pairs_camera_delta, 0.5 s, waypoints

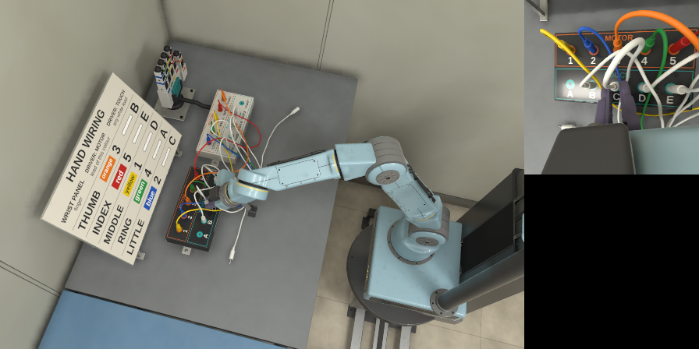R -148 84 1310, -65 31 70, 3 -90 43, 10. Base. Camera 1296, 1 -43 -90

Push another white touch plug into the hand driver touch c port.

position x=+0 y=+3 z=+7 grip=-10
